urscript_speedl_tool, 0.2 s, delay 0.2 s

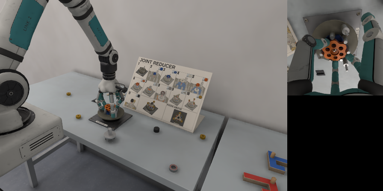R -142 492 884, 1 100 1, -100 1 1, 54, tips 0 -34 146, 89 -29 145, 21 29 146, -20 29 146, -89 -29 145. Base. Camera 565, 2 43 90, 100 -5 0

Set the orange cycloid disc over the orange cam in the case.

speedl(in_tool([0.000, 0.001, 0.004, 0.00, 0.00, 0.00]), a=5)
rq_move(191)
set_thumb([0.000, 0.007, -0.001])
set_index([0.000, 0.000, 0.000])
set_middle([0.000, 0.000, 0.000])
set_ring([0.000, -0.005, 0.000])
set_little([0.000, 0.000, 0.000])
set_base([0.000, 0.000, 0.00])
